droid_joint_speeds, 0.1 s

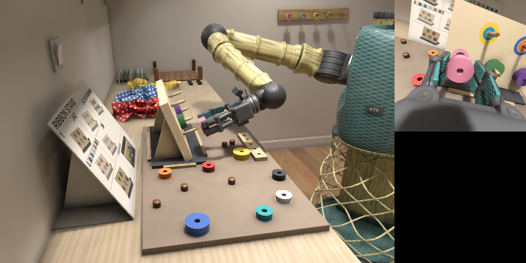R joints 117 55 56 127 -150 -98 113, 752 -361 911, 72 -60 -34, -64 -77 0, 53. Torso joints 455. Base. Camera 1474 235 1262, -70 -61 -37, -65 76 -2

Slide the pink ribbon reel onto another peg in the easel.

[-0.01, 0.01, -0.02, -0.07, -0.03, 0.07, -0.02, 0.61, 0.000, 0.000, 0.000, 0.00]
